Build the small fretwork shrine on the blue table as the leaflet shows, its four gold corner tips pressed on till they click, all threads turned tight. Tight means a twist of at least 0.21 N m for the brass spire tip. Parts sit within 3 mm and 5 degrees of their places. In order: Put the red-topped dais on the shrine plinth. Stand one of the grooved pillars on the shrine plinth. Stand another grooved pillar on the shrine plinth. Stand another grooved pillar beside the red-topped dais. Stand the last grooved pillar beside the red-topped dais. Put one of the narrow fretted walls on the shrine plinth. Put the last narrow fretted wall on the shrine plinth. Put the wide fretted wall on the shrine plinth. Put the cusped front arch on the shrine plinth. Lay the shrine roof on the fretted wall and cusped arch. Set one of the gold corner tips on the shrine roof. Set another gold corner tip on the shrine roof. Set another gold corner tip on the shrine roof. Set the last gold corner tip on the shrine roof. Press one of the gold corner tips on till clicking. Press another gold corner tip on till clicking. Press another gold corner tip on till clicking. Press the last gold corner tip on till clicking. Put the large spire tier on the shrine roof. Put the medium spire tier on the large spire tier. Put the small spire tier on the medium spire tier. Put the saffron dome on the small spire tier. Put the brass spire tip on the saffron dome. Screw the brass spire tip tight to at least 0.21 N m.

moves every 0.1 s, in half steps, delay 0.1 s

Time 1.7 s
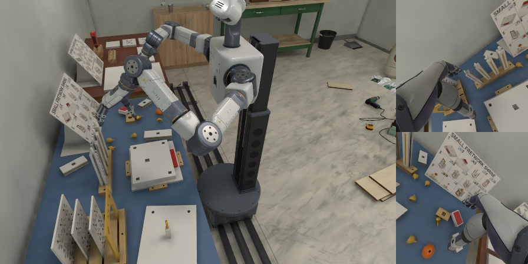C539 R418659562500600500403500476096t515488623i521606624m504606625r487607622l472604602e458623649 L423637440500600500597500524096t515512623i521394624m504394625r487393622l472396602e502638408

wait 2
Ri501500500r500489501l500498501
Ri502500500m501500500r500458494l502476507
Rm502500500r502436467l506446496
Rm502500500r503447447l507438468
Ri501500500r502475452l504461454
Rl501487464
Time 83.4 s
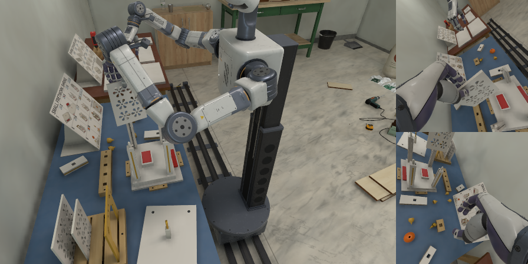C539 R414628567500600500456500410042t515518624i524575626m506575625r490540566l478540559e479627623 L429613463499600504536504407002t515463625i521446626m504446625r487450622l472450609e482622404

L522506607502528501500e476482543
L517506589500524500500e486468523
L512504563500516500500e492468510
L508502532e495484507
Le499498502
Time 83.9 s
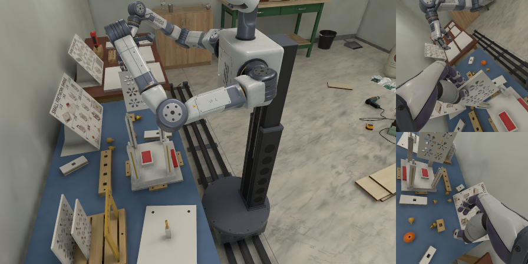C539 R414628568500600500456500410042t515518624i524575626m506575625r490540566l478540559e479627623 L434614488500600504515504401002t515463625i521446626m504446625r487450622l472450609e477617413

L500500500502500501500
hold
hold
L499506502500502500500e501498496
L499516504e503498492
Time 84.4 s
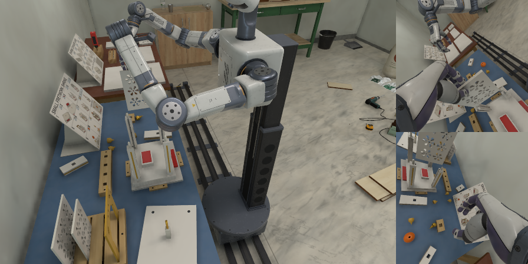C539 R414628567500600500456500410042t515518624i524575626m506575625r490540566l478540559e479627623 L434614489500600504514504401002t515463625i521446626m504446625r487450622l472450609e476617414

L497528501500502500500e506510489
L498536499e505518493
L501534498
L502528501
L502514501
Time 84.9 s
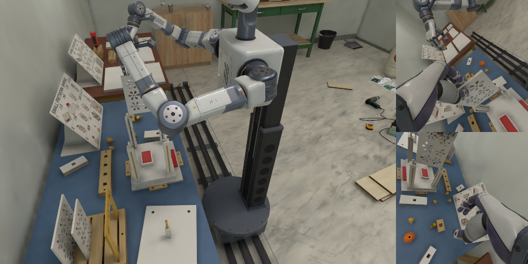C539 R414628567500600500456500410042t515518624i524575626m506575625r490540566l478540559e479627623 L434621489500600504513504401002t515463625i521446626m504446625r487450622l472450609e478620412

hold
hold
L501502498
L501504498
hold
hold
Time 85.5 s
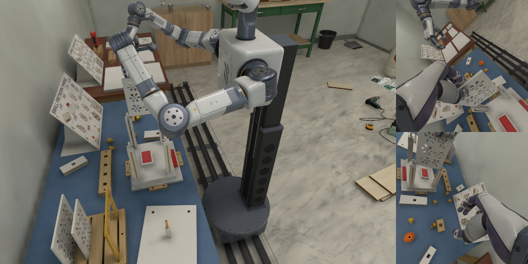C539 R414628567500600500456500410042t515518624i524575626m506575625r490540566l478540559e479627623 L434623489500600505513505401002t515463625i521446626m504446625r487450622l472450609e478621411

L500504500
L500510500
L500516500
L501516498
hold
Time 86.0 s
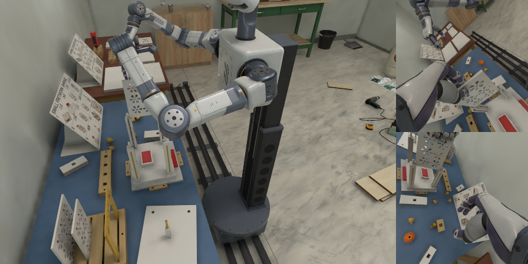C539 R414628567500600500456500410042t515518624i524575626m506575625r490540566l478540559e479627623 L434625489500600504513504401002t515463625i521446626m504446625r487450622l472450609e478623411

hold
hold
L499516502
L499534502
L500558500
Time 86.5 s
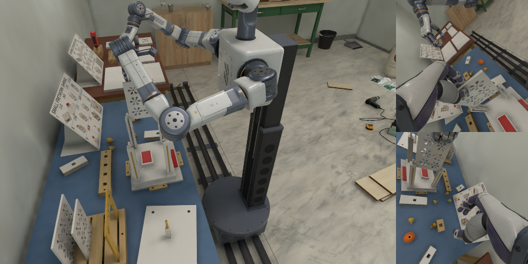C539 R414628567500600500456500410042t515518624i524575626m506575625r490540566l478540559e479627623 L434629489500600504513504401002t515463625i521446626m504446625r487450622l472450609e479624410

L500570500
L500580500
L500580500
L500580500498500499500
L499582502
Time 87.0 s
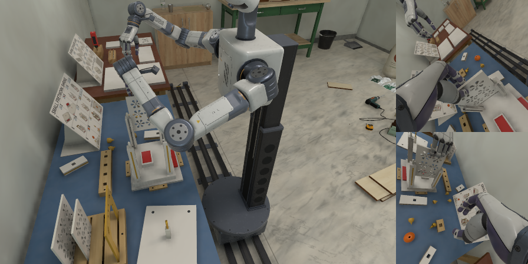C539 R414628567500600500456500410042t515518624i524575626m506575625r490540566l478540559e479627623 L434647489500600504513504401002t515463625i521446626m504446625r487450622l472450609e483634409

L499580502
L502580501
L500574500e519532494
L500568500
L500548500
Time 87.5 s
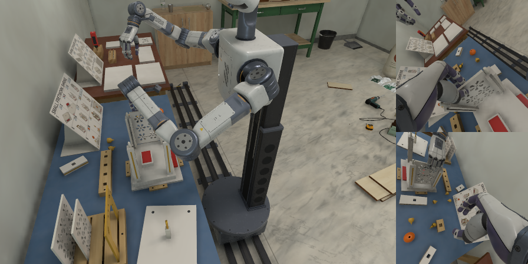C539 R414628567500600500456500410042t515518624i524575626m506575625r490540566l478540559e479627623 L434667489500600504513504401002t515463625i521446626m504446625r487450622l472450609e487645408

L500526500
L500510500
hold
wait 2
Lt500495499i500504499r500501500
Lt500501500i500501500r500501500
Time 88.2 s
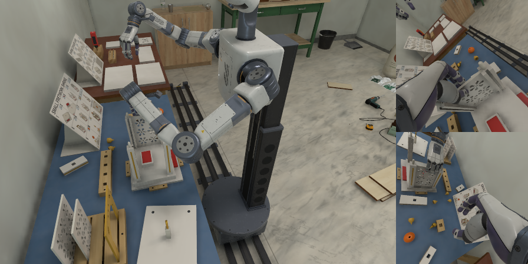C539 R414628567500600500456500410042t515518624i524575626m506575625r490540566l478540559e479627623 L434672489500600504513504401002t515463625i521446626m504446625r487449622l472450609e489647408

L500502500t500502500i500498500m500498500r500498500l500498500
Lt500504500i500495500m500495500r500496500l500495500
R500500500 Lt500509499i500487499m500489500r499482501l500488500
Li500488499r500486500l500484500
Lt500505500i500493500l500489500
Lt500501500i500499500r501498499l501493500
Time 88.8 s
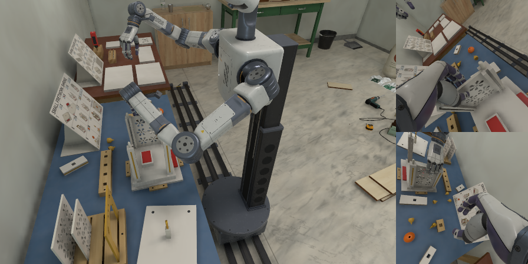C539 R414628567500600500456500410042t515518624i524575626m506575625r490540566l478540559e479627623 L434672489500600504513504401020t515472624i521436625m504437625r487436623l472439609e489647408

Lt500499500
hold
L500494500t500499500
L500480500
L501458498500496500500
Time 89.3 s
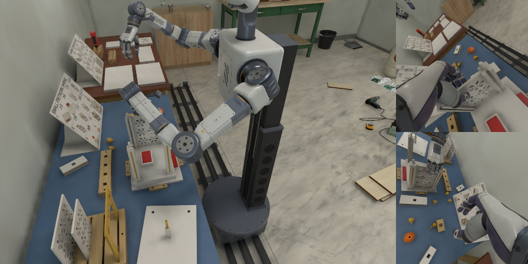C539 R414628567500600500456500410042t515518624i524575626m506575625r490540566l478540559e479627623 L434671489500600504513504401022t515472624i521435626m504435625r488434622l473432609e489647408

L499436497500492500500
L498416489500484500500t500505500i500495500m500494501r500495500l500495500
L494404475500474500500
L487414453500466500500
L480436431500462500500
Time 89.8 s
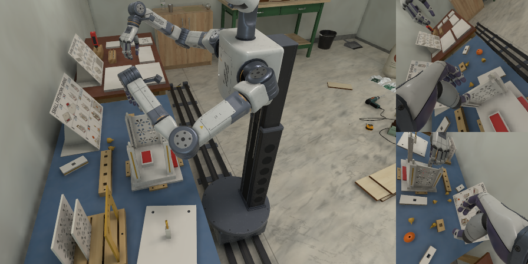C539 R414628568500600500456500410042t515518624i524575626m506575625r490540566l478540559e479627624 L433652486499600504527504404030t515476624i521430626m504430626r488430622l473428610e487640406

L476462411498460499500
L473488397498462499500
L470506392500464500500
L470518392500466500500
L470520392500466500500e547498451
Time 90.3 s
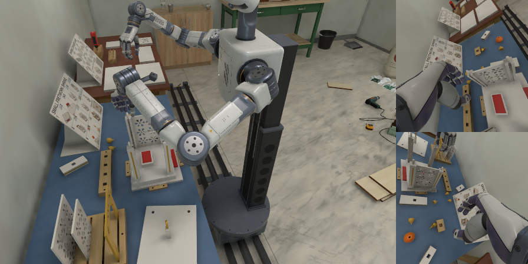C539 R414628567500600499456500410042t515518624i524575626m506575625r490540566l478540559e479627624 L427647462498600503557504418032t515477624i521430626m504429626r488429622l473427609e494635393

L470522392500466500500
L471520390500466500500
L471522390498466499500
L471520390498466499500
L468520391499466502500
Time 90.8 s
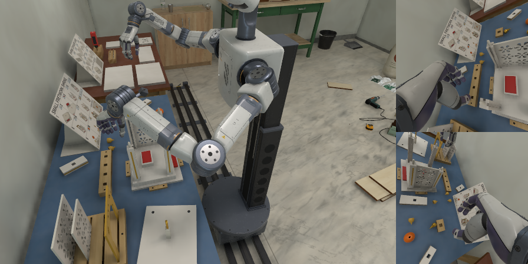C539 R414628567500600500456500410042t515518624i524575626m506575625r490540566l478540559e479627624 L420652435498600503578503438032t515477624i521430626m504429626r488429622l473427609e505635383

L468520391499466502500
L470520392498466499500
L470520392498466499500
L470520392500466500500
L470522392499466502500
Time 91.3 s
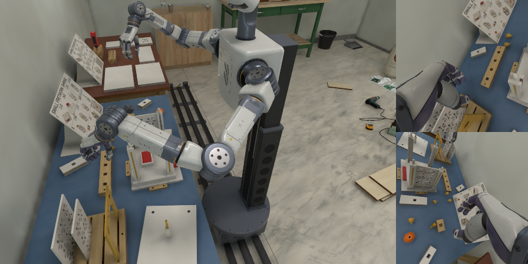C539 R414628567500600500456500410042t515518624i524575626m506575625r490540566l478540559e479627624 L412657407498600502593503464032t515477624i521430626m504429626r488429622l473427609e510635379

L470520392499466502500
L472520393497466501500
L470518392498466499500e489486502
L470520394498468499500e481484506
L468520393500466500500e474484512
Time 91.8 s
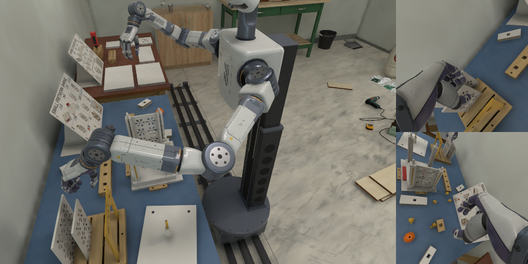C539 R414628567500600500456500410042t515518624i524575626m506575625r490540566l478540559e479627624 L405662379497600501600503493032t515477624i521430626m504429626r488429622l473427609e510634378

L473518403497470501500e474486514
L478512424497476501500
L487508453497484501500
hold
L499502496
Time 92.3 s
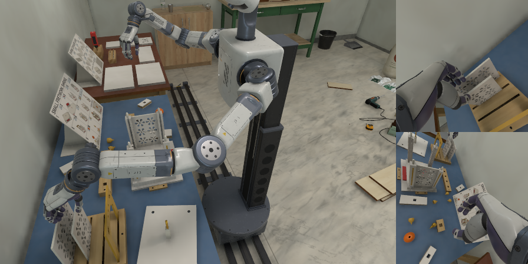C539 R414628567500600500456500410042t515518624i524575626m506575625r490540566l478540559e479627623 L400666360497600500599503514032t515477624i521430626m504429626r488429622l473427609e504630381

L500500500
hold
L499502502t500495500i500506500m500506500r500505500l500504500
L498514506
L497530509t500498500i500502500m500502500l500505500
L496546511t500495499i500502499m500502499
